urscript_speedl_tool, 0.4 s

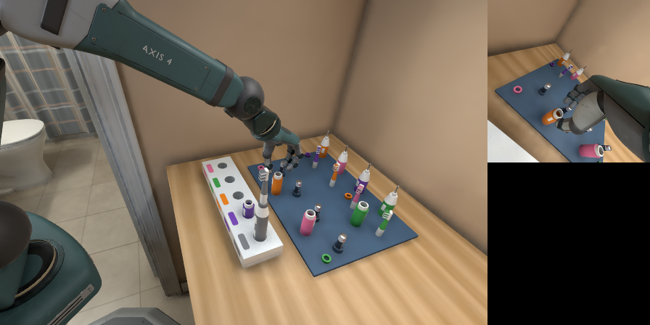R 98 383 487, -1 100 0, 90 1 44, 34, tips 15 22 124, 21 72 125, 4 71 125. Base. Camera 485, 1 61 79, 100 -2 0

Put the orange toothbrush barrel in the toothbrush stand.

speedl(in_tool([0.001, 0.002, 0.005, 0.00, 0.00, 0.00]), a=5)
rq_move(163)
set_thumb([0.000, 0.000, 0.000])
set_index([0.000, 0.000, 0.000])
set_middle([0.000, 0.000, 0.000])
set_base([0.000, 0.000, 0.000])
